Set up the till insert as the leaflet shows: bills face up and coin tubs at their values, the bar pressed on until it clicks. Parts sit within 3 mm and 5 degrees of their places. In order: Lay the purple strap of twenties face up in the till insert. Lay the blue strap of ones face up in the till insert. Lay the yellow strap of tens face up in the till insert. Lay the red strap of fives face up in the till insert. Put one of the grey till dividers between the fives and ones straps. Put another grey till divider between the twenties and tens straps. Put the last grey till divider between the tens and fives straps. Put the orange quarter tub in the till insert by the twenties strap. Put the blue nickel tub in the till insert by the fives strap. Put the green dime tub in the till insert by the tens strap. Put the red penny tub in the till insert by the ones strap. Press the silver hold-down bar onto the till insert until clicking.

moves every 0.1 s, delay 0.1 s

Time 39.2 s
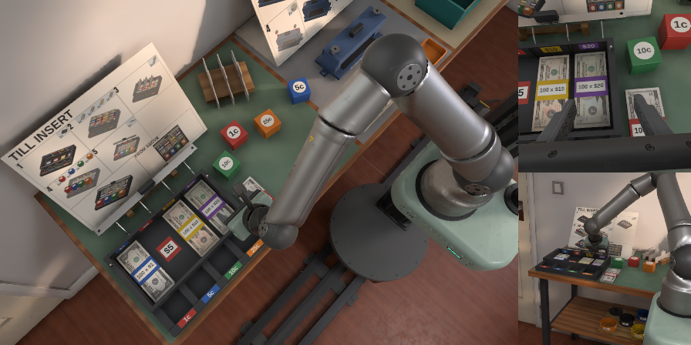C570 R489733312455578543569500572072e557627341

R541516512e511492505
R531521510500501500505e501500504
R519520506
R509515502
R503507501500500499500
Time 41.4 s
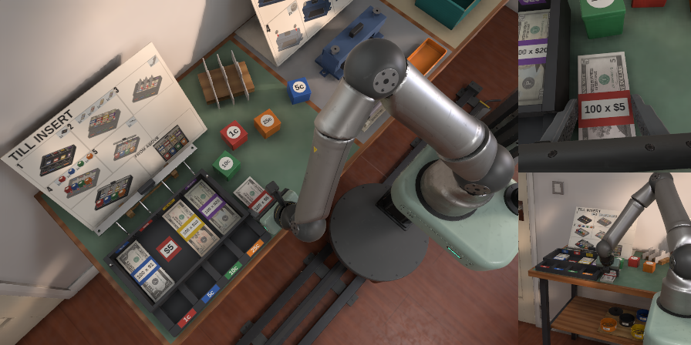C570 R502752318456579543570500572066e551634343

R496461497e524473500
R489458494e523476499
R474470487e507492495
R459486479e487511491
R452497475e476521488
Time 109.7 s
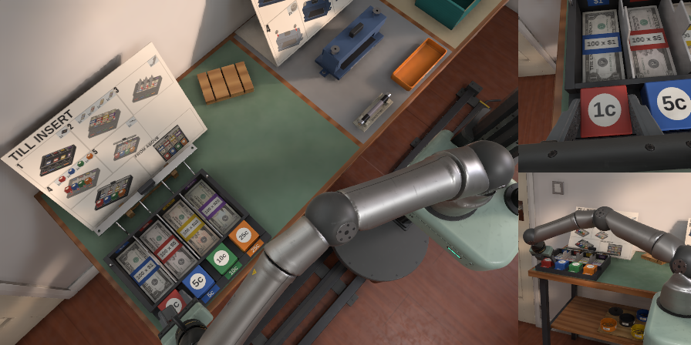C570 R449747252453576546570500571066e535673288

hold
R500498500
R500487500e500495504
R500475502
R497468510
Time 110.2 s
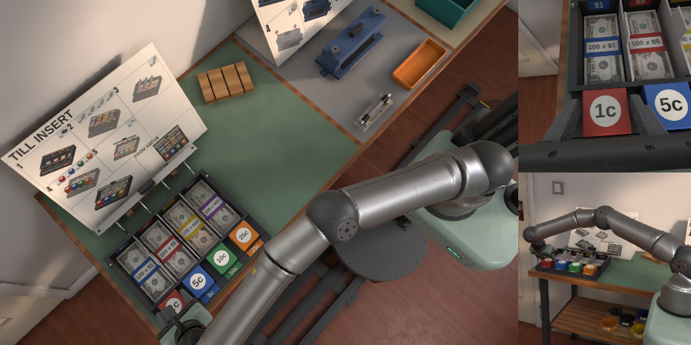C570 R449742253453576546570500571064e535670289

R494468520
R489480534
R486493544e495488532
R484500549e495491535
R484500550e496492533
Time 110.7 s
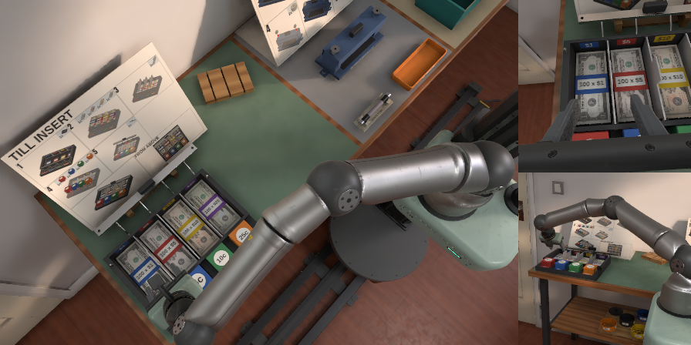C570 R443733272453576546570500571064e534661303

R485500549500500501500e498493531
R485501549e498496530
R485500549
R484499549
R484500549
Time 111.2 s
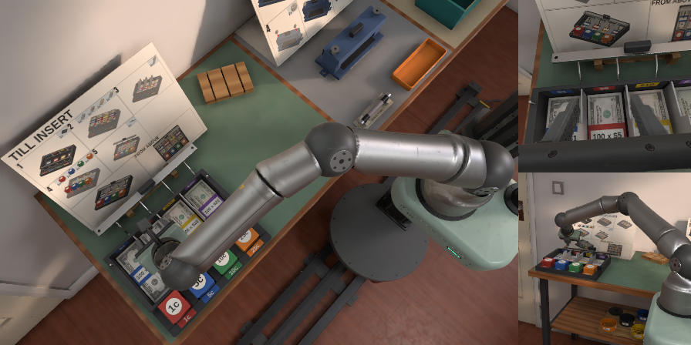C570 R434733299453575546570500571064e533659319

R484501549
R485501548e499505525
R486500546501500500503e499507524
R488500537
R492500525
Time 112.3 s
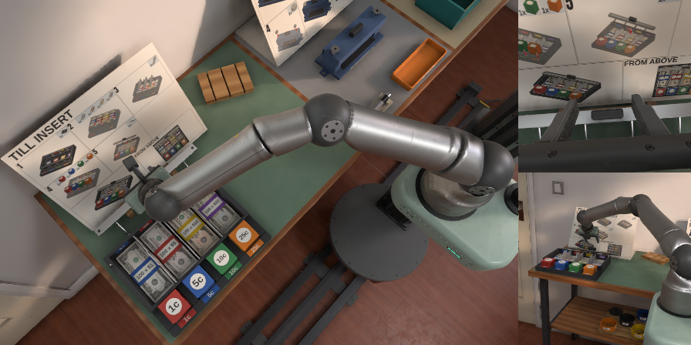C570 R425733327453575546570500572067e533662332

R500516501
R499521501
R499522501
R499519501
R500512500
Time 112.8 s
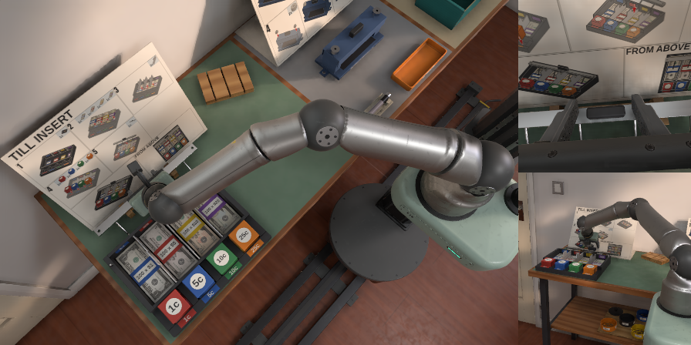C570 R425743328453575546570500571067e531667332

R500506499
hold
R500500500
R501500500499500500460
R500500500499500500460
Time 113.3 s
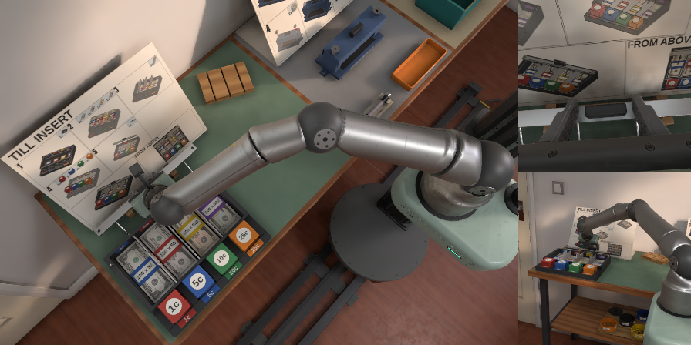C570 R425745327453575546570500571066e531667332

R500500500500500500460
R500500500500500500490
R500498500500500500490
R500489500500500500490
R500478500e504490504
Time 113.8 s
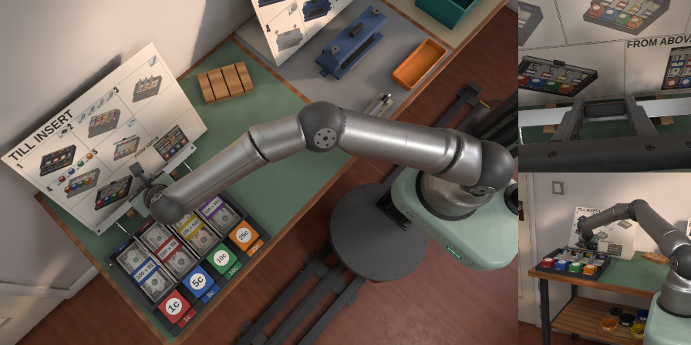C570 R425744328453575546570500571050e531667332

R501467498e505485503
R504464494e507480500
R511474480e506481495
R518490467e505484490
R521500461e504487485
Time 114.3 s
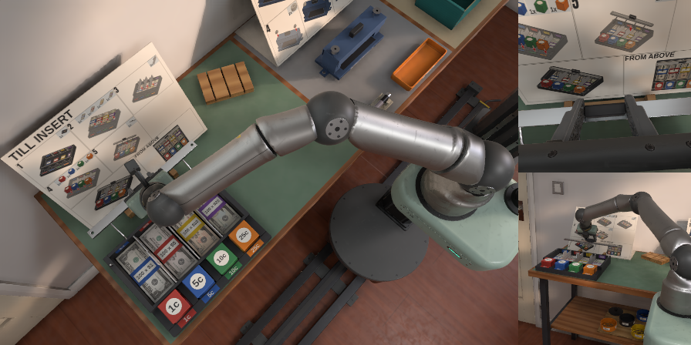C570 R428730321453575546570501572050e534659332

R521502463e503490485
R516502471e501495488
R511502480
R505501491
hold
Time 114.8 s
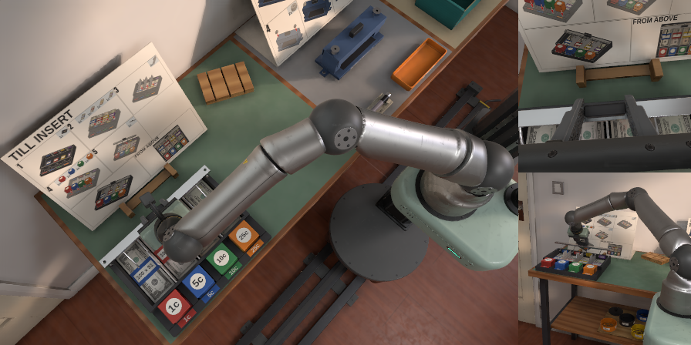C570 R437731306453575546570500571050e535654325

hold
R500500500
R500501500
R500508500
R500514499
R499516499
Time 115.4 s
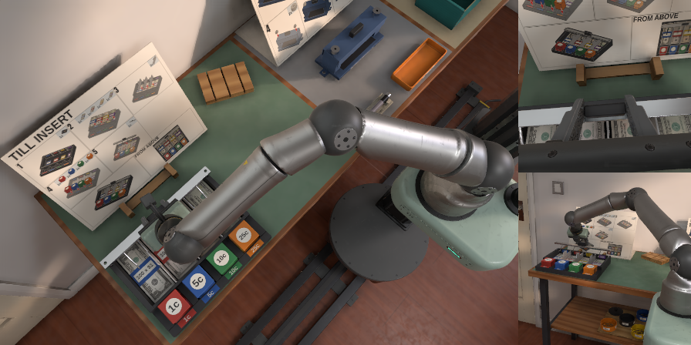C570 R437733306453575546570500571050e535656325

R500513500
R500509501
R500507500
R500506500
R500506500
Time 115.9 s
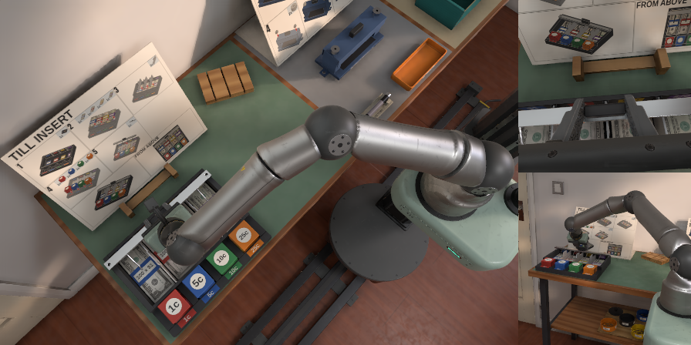C570 R437739306453575546570500571050e534658324

hold
R500501500
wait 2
R500503500
R499507501
R499510501
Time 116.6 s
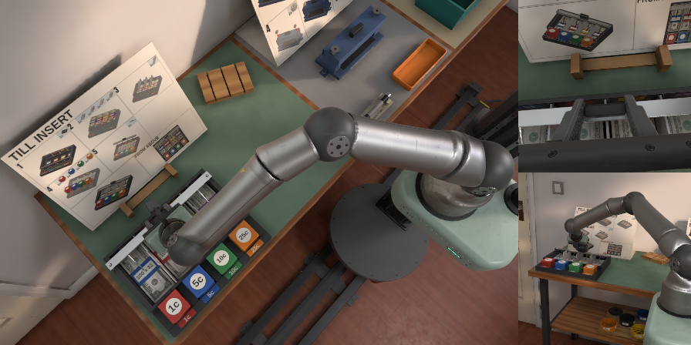C570 R437741306453575546570500571050e533659324

R498513501
R498515502500500500500e496510502
R498518502500500500500
R497518502
hold
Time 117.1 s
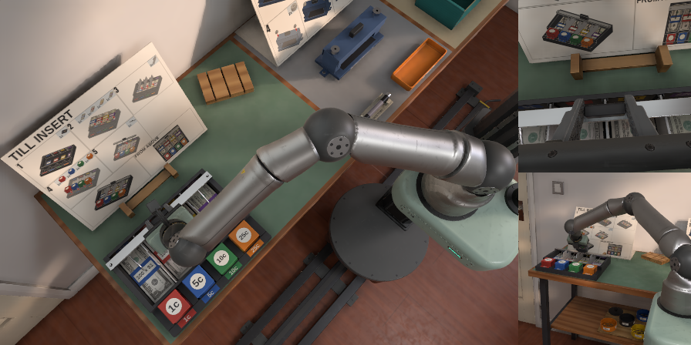C570 R437741306452574547570500571050e533660324

R498513501
R498509501
R499504500
R500500500
R500497499
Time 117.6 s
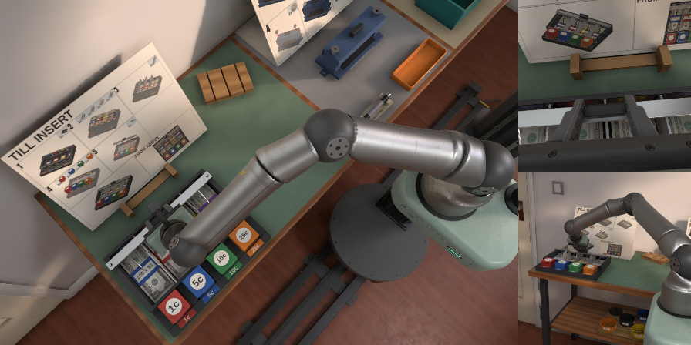C570 R437742306452574547570500571050e533660324

R500495499
R500494499
hold
hold
R500494499500500500517
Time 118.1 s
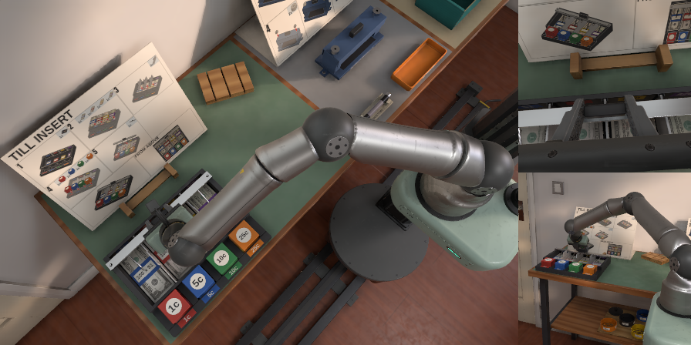C570 R437742306453575546570500571050e533659324

hold
hold
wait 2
R502500499
R502498499
R504486497
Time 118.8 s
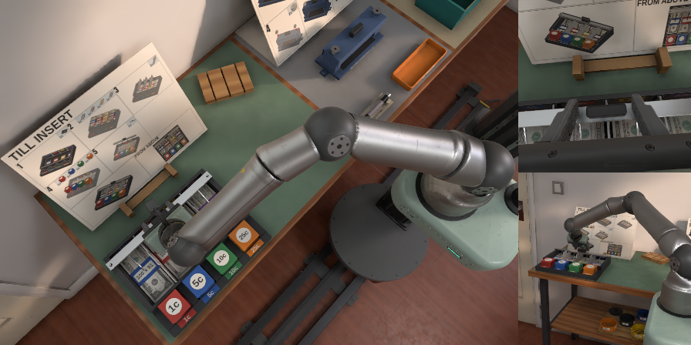C570 R437740305453575546570500571067e534658324

R507475494
R510468492e509481502
R514465488e510479501
R518465483e512476497
R521466478e513476494
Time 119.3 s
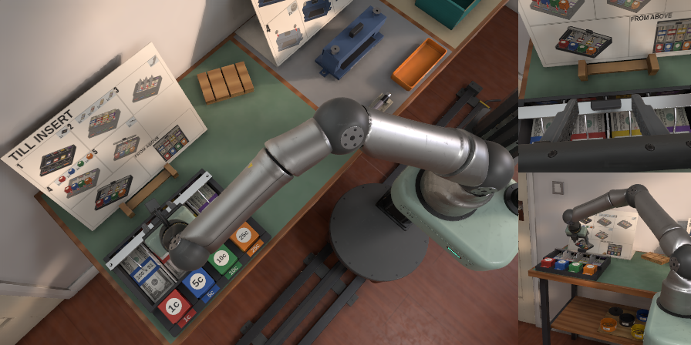C570 R442724301452575546570500571067e539647323

R521468478e514478494
R519473483e512482495
R514480487
R508488492
hold
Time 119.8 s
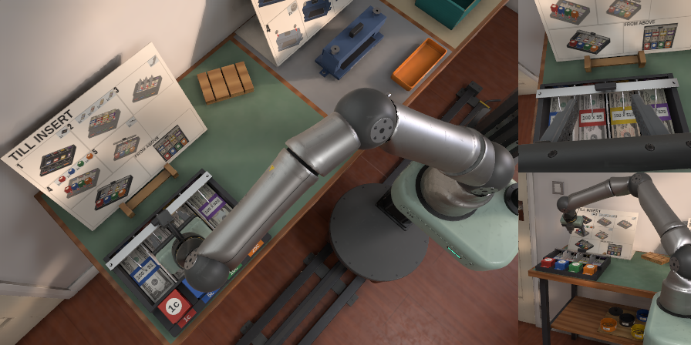C570 R452709291452575546570500571067e544638321

hold
hold
hold
hold
hold
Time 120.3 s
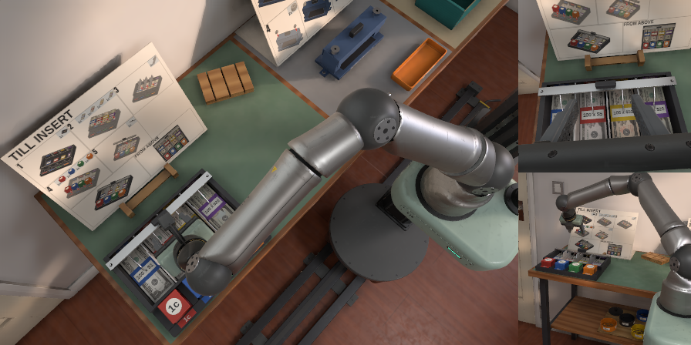C570 R452709291453575546570500571067e544638321

hold
hold
hold
hold
hold
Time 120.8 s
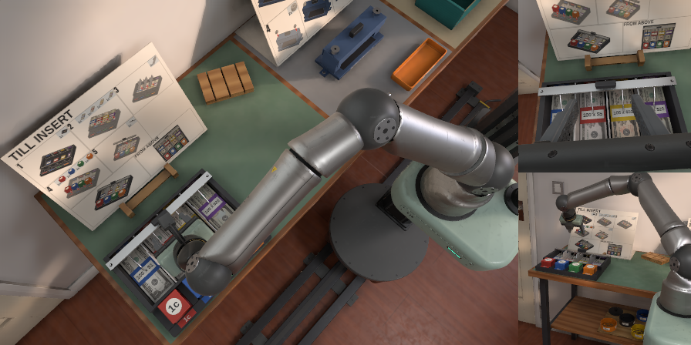C570 R452709291453575546570500571067e544638321

done
